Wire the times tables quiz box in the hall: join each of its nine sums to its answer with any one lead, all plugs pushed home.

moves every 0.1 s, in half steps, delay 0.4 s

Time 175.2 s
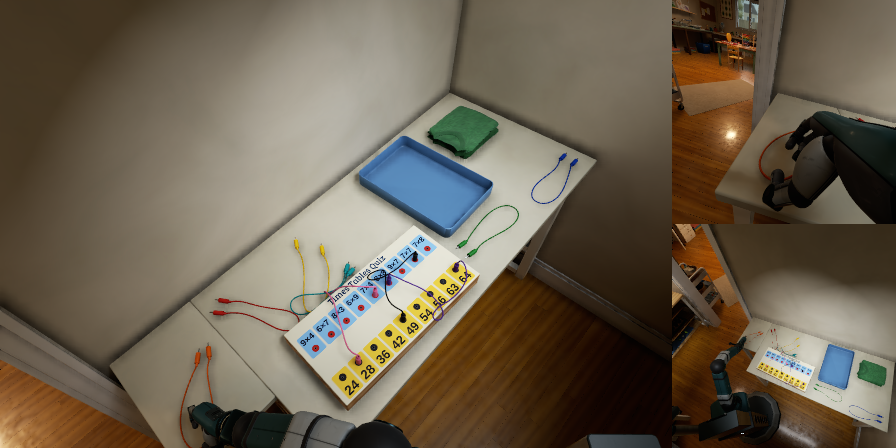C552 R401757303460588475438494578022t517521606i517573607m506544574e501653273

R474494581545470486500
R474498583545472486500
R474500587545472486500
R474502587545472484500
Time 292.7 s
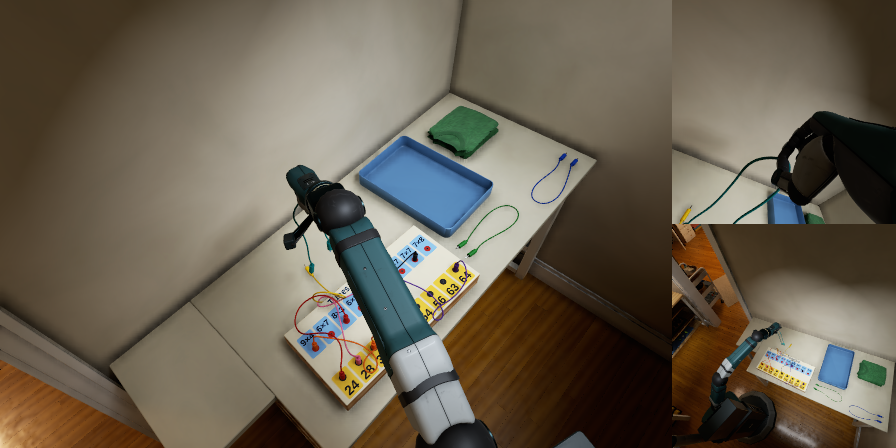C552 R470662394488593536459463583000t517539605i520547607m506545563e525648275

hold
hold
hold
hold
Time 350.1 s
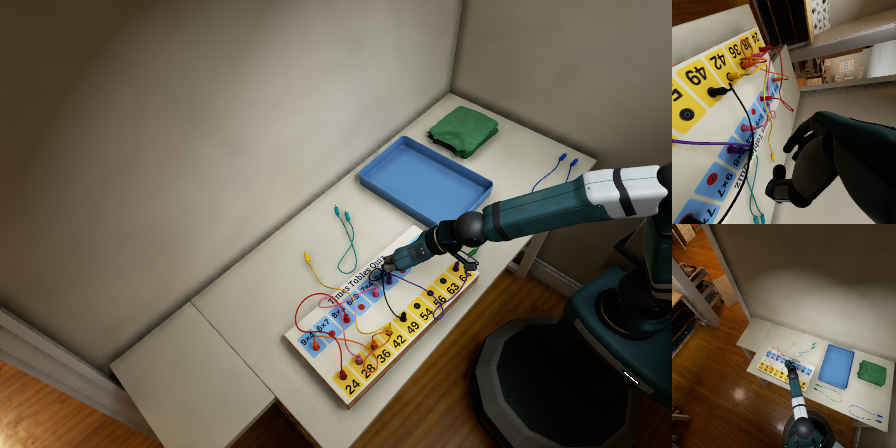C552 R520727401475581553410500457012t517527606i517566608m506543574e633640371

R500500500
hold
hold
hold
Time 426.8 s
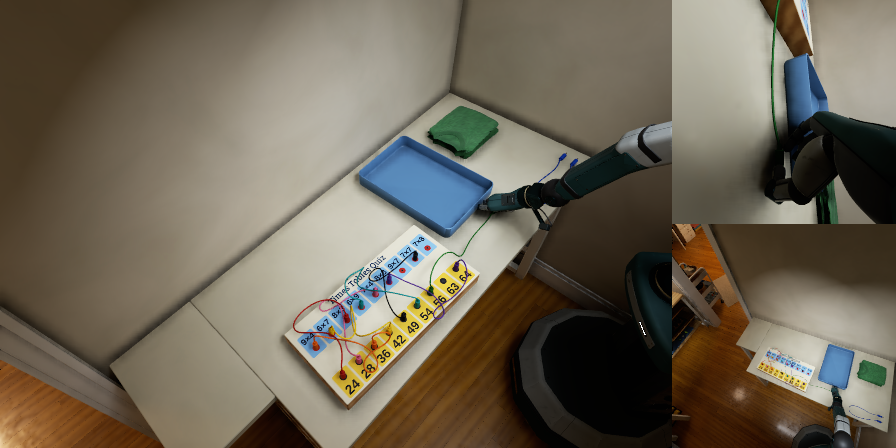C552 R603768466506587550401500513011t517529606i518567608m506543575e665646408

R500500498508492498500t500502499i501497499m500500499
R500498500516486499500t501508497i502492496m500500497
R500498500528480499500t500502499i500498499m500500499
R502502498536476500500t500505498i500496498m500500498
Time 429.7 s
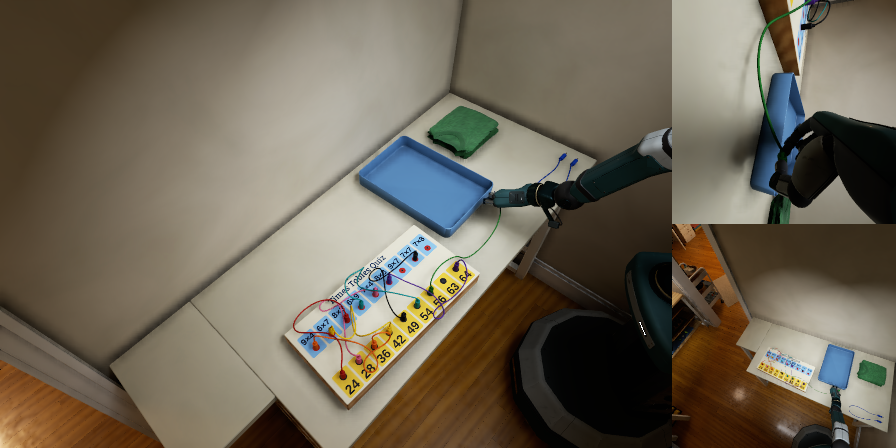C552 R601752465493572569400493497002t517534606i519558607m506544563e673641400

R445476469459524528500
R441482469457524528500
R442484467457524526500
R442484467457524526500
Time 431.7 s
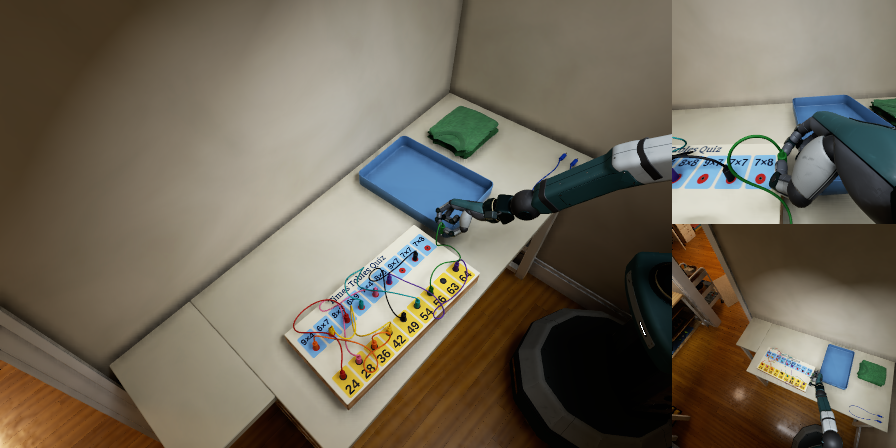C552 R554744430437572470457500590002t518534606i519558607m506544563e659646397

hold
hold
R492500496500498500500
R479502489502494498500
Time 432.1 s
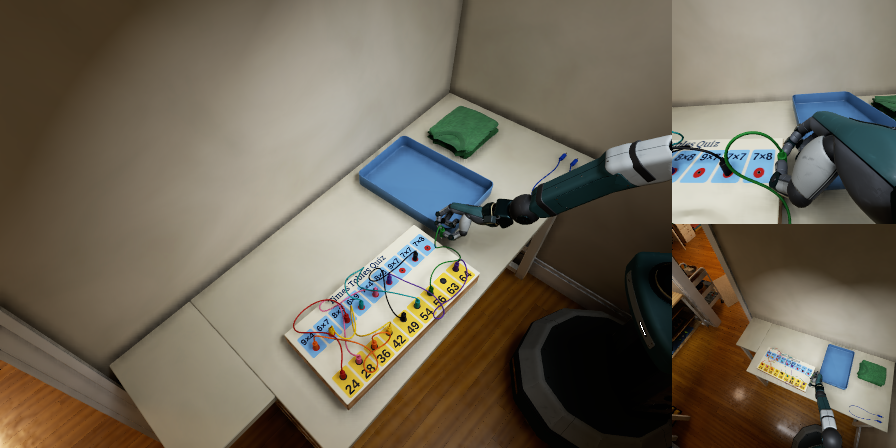C552 R554747430437572470457500590002t518534606i519558607m506544563e657647398

R461504480504490498500
R451506476504488498500
R463510480504492498500
R483514489502496500500
R494514496
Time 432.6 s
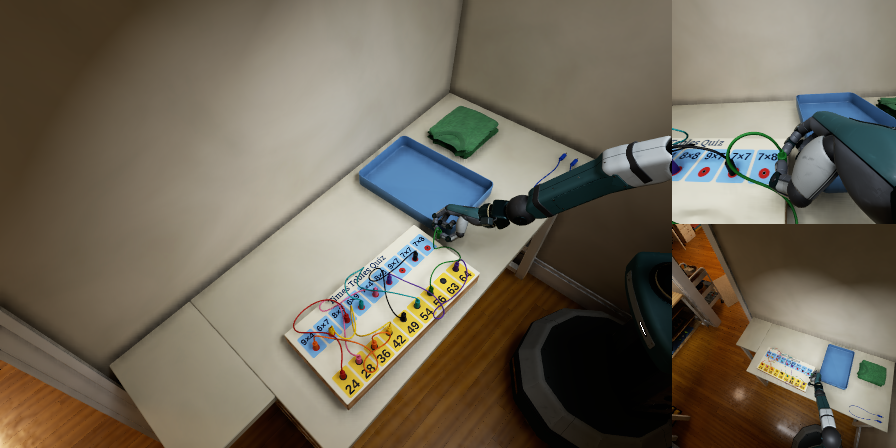C552 R550747428439573469454499589002t518534606i519558607m506544563e656648398

R498512498
R500508500
R500504500
R500504500
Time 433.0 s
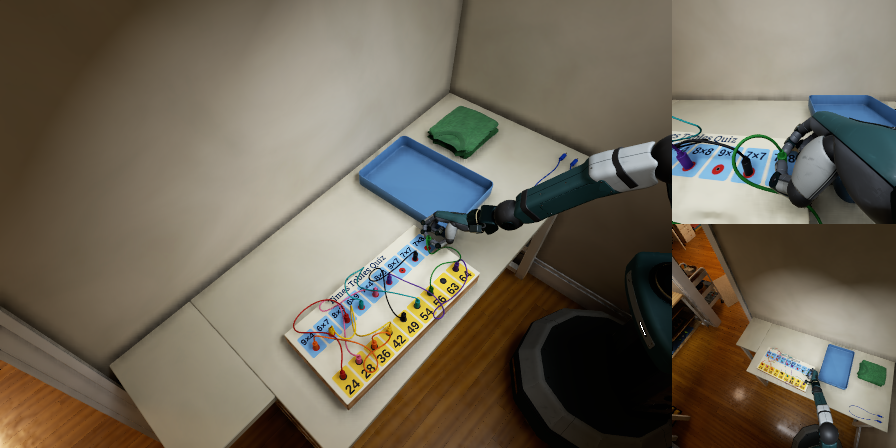C552 R544750425441574468450497586002t518534606i519558607m506544563e650651398

hold
Rt503518489m500501499
hold
hold
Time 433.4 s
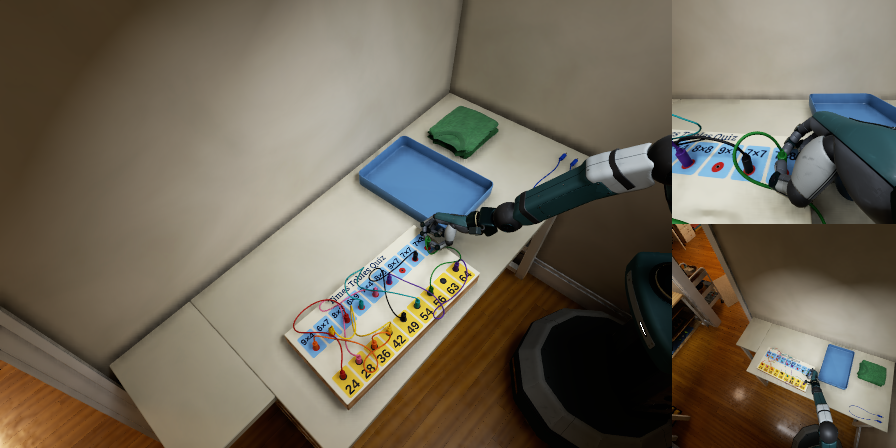C552 R544751424441574468450497587002t518534606i519558607m506544563e649652398

R500502500
R500506500
R500512500
R500516500
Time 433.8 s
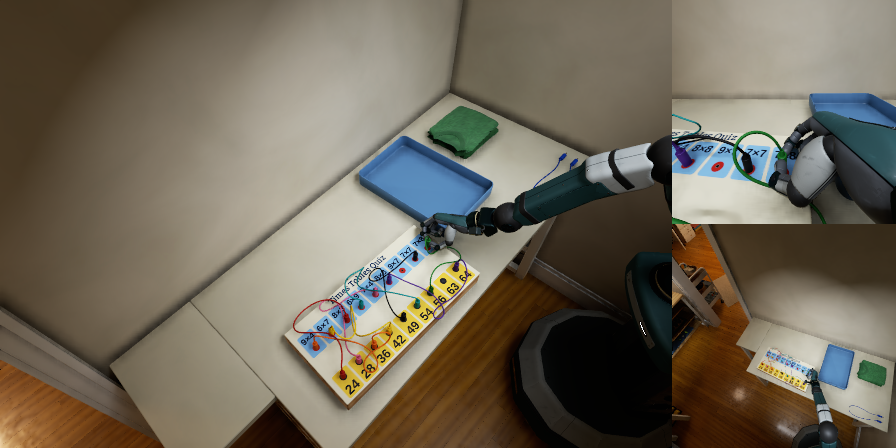C552 R544751424441574468450497587002t518534606i519558607m506545563e649652398

R502520498
R504522498
R502524498
R500524498
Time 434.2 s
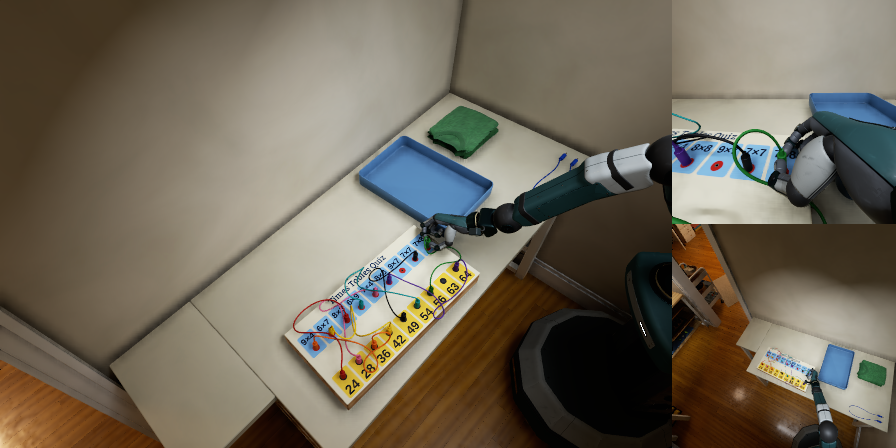C552 R544752425441574468450497587002t519534606i519558607m506545562e649652398

R500522498t499518490i503483490
R500516498
hold
R500518498
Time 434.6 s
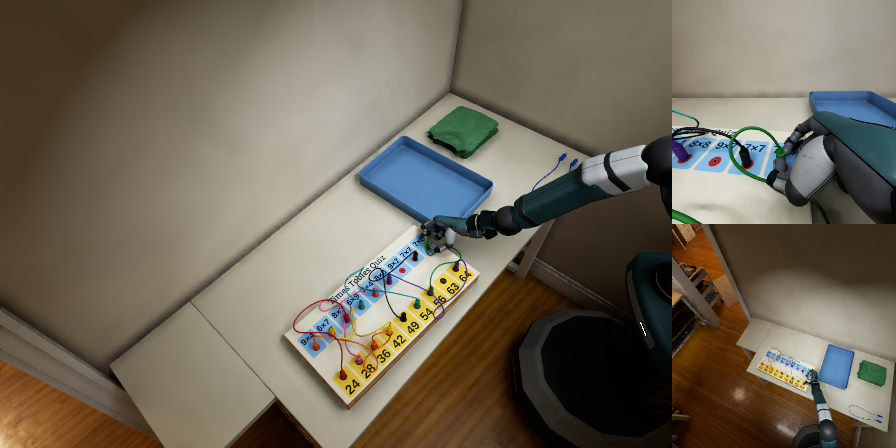C552 R544755424440574468450497587002t521535606i519558607m506545562e647653399

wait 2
R500508498t499516492i503485492m500500501
R500500500t498506497i501496496m500499505
R500498500t497496499i499508500m500498510
R500494500t496490501i498513500m500500508
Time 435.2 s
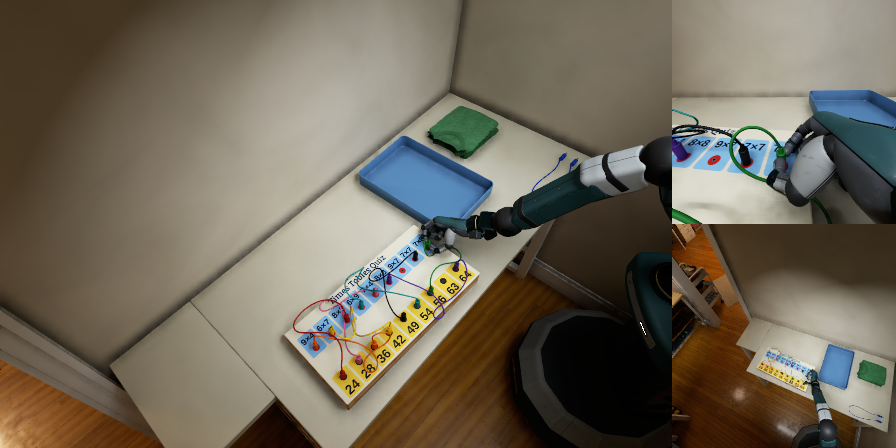C552 R544755425440573468450497587002t521535606i518558607m506545562e647653399

R506488504t497488502i498514501
R516480509500502500500t498490503i499507501m500500502
R529464515500506500500t500496500m500499503
R539448524500506500500t500499499i500499500
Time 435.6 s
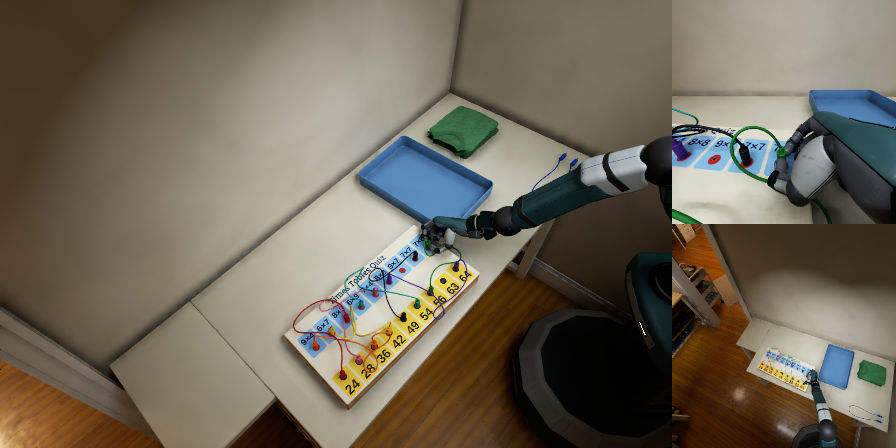C552 R544755424441574468450497587004t519534605i518561607m506543569e647653399

R543428528508500496500
R543418530520494493500
R558430539533488488500
R574454548541484482500
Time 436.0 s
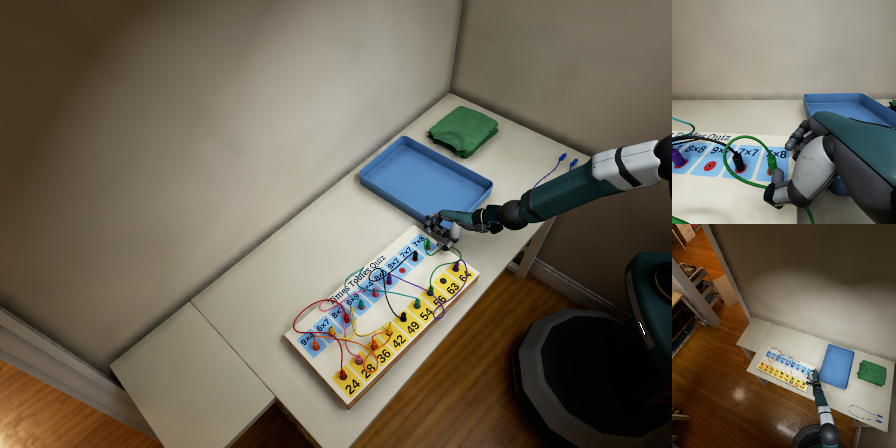C552 R549749427440574470452497588020t517523607i517571608m506544574e652650398

R587478556541486480500
R597492565539490480500
R603502567533496482500
R605508569531500481500
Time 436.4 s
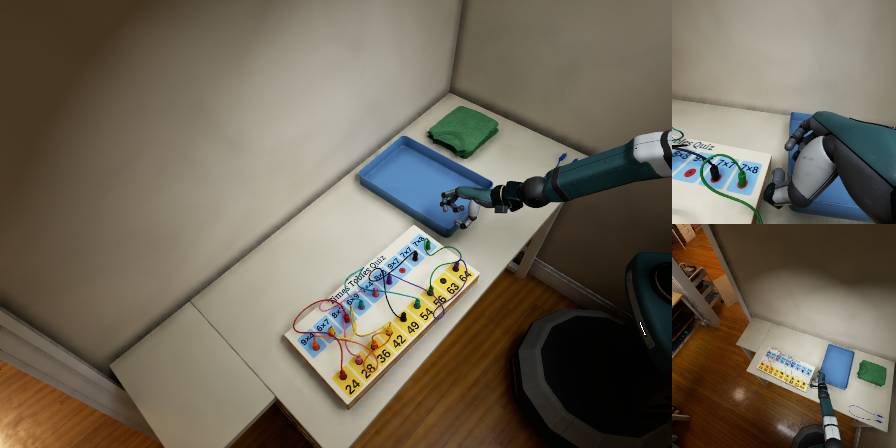C552 R561734435446582480447485583019t517523606i517571608m506543574e667642395

R607512571529502479500
R607516573527504479500
R608518575525506479500
R608518575523508479500
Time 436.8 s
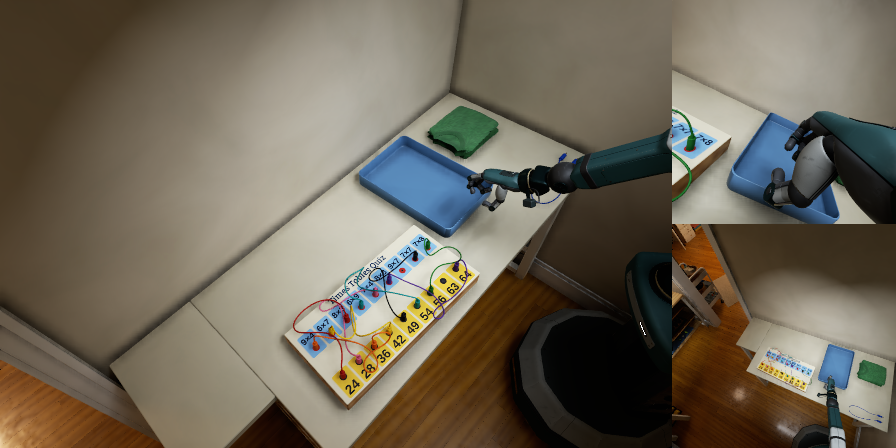C552 R583732449459591502439472574019t517523606i517571608m506543574e680639392

R608520575521508477500
R608522575521510475500
R610522575519510475500
R610522577519510475500
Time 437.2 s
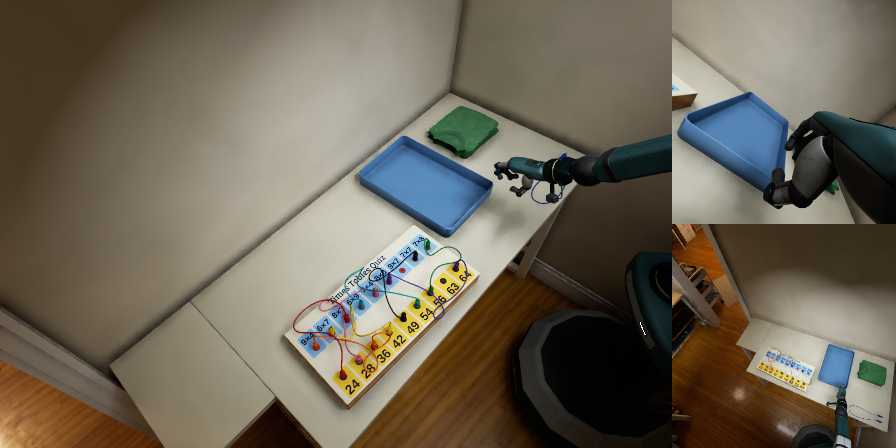C552 R606736464474594521436467570019t517523606i517571608m506543574e687637390

R610526577517508473500
R610528575517508471500
R610528575516506469500
R609530573516504467500t500505500i500496500
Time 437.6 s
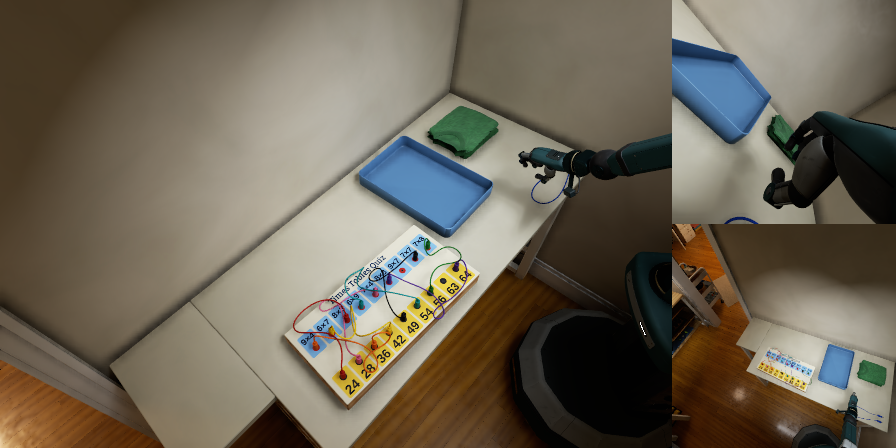C552 R629740480492593535435468569019t517523606i517571608m506543574e689637391

R605534571516500463500t500504499i501495498m500500499
R603538569514496459500t500504500i500497500m499500500
R591542561512492457500t501504499i501495498m500500499
R576544548512488457500t501501501i500500501m500500501
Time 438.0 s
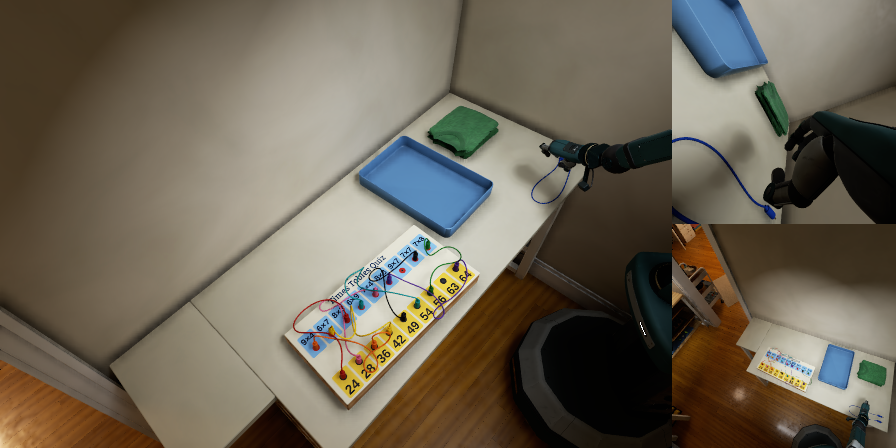C552 R652746495514588546432475568019t517523606i517570608m506543574e688638398

R550538532510488464500t500502499i500496499m500500499
R527530517505490476500t500498501i500501501m500500501
R514516507i500501501
R506506502t500499501
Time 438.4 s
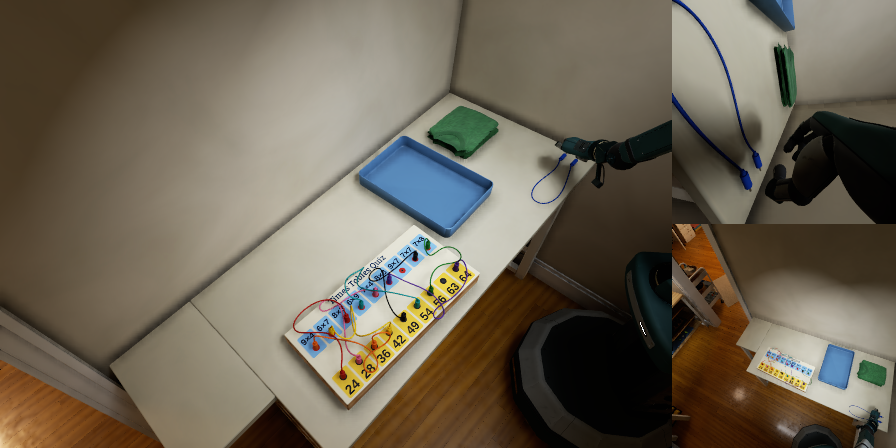C552 R672753509536575555423491563011t517528606i518565607m506543574e688642411

R502500500502500500500
hold
R500500500500500500500
R500502500
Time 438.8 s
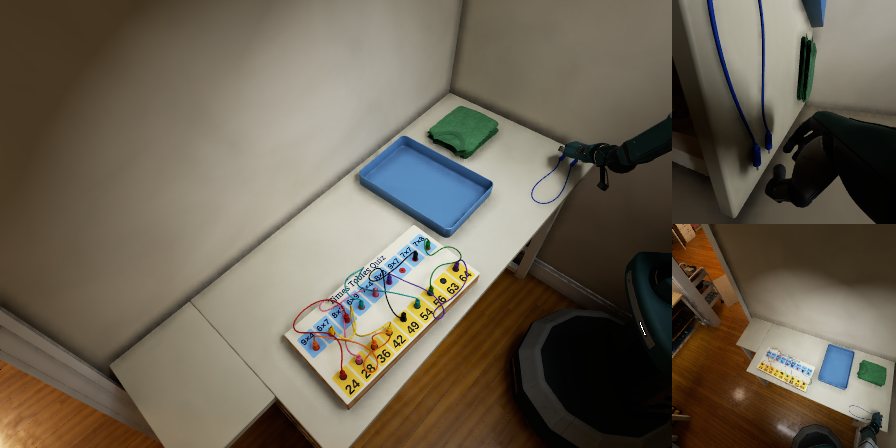C552 R678758512543567560419500558012t517527606i518566608m506543574e688645419

R502510500
R504520500
R506532502500502500500
R508540502
R504536502
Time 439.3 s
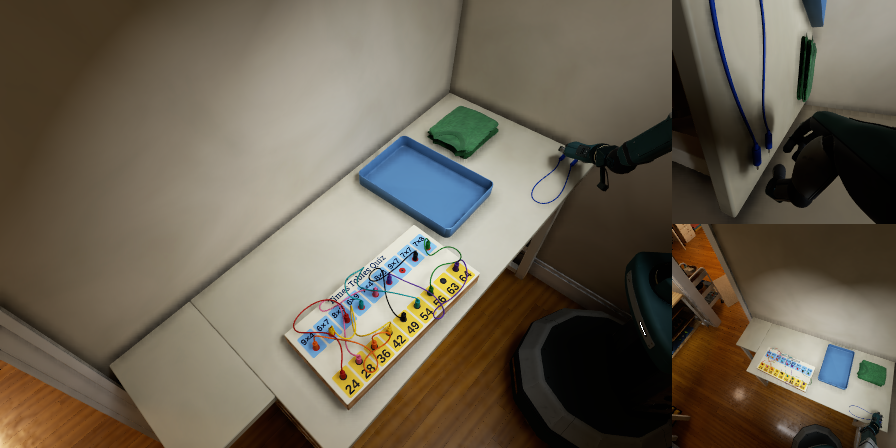C552 R678758512543567560419500558012t517528607i518566608m506543575e688646420

R498526502
R496518502
R494516502t500505500i500495500
R496510504
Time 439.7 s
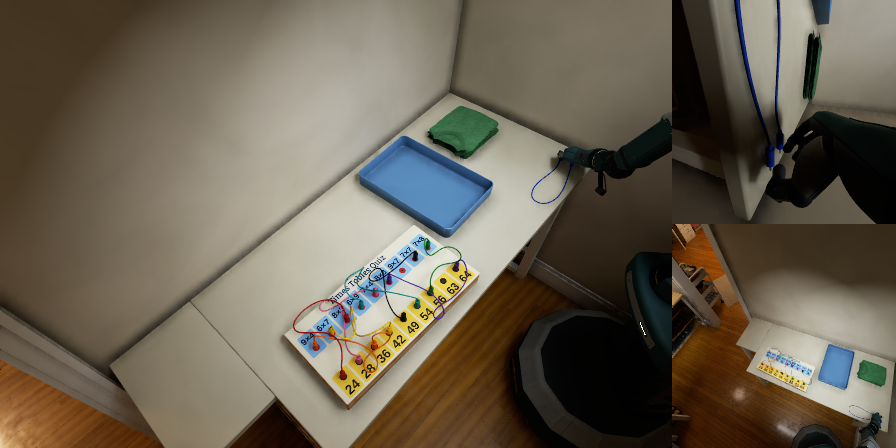C552 R679765512544567560419500559012t517528607i518566608m506543575e688649425

R496510502
Ri500495500
hold
R500510498498500498500t501502500i500495500
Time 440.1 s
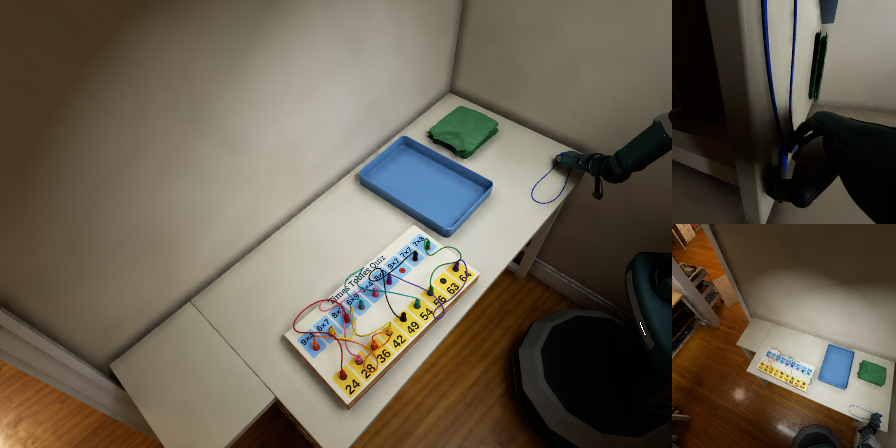C552 R679769513544567560419500559011t516528606i517565608m506543575e687651429

Rt501503500i501495500
hold
R502510496t501503500i501495500
R504502496t501501498i501496498m500500499
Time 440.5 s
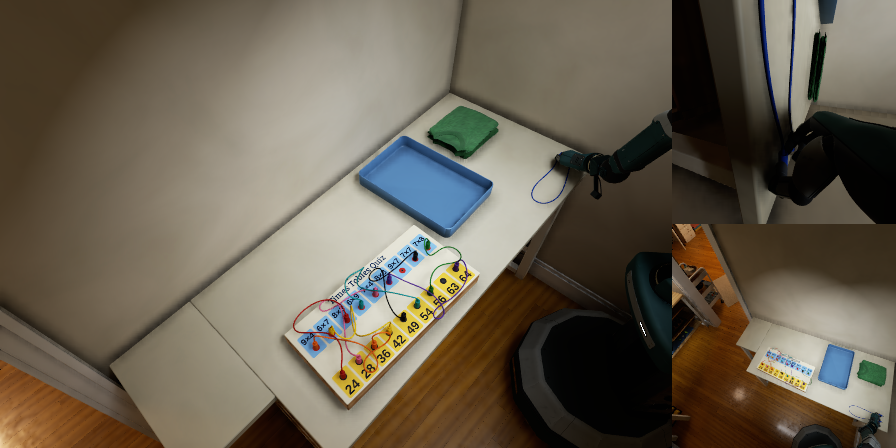C552 R678769514543567561419499559005t516532607i518561608m506543575e686651430

R504492496t502508495i502490494m500500497
R502474498t502515491i503485490
R500460500t502513493i502489494m500500497
R500464500t501508495i501493496m500500497
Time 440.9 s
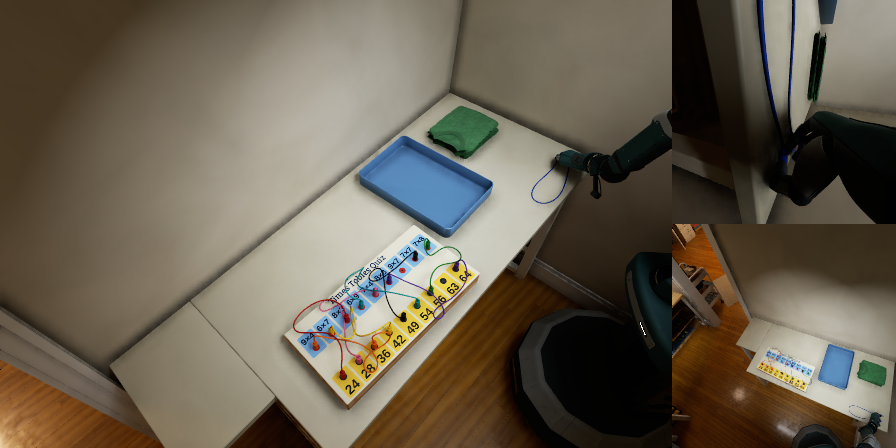C552 R678769514543567561419499559002t517534607i518560608m506543575e686651430

R500474500t501507496i501494497m500500497
Ri501494497m500500497
R500496500m500500497
Rt501508496i501492497m500500497
